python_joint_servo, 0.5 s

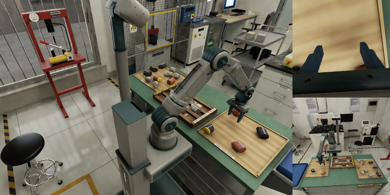R joints 11 35 -6 101 5 44 -6, 558 -135 95, -1 0 -100, 23 97 0, 68. Torso joints 558. Base. Camera -386 -467 886, 46 65 -60, 81 -59 -1
arm.servo_j([0.186, 0.617, -0.105, 1.771, 0.091, 0.765, -0.108])
arm.gripper.move(0.068)
torso.move(0.558)
base.move(0.000, 0.000, 0.000)

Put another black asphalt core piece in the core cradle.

arm.servo_j([0.500, 0.834, 0.075, 1.356, -0.073, 0.959, -0.919])
